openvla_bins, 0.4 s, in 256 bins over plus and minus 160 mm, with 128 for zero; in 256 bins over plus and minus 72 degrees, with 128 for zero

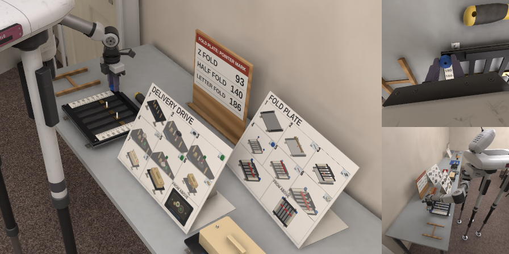R -314 -166 1984, -4 80 60, 65 48 -59, 27. Base. Camera 1909, 3 -80 -60

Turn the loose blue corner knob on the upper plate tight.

128 128 128 128 136 134 99 128 128 128
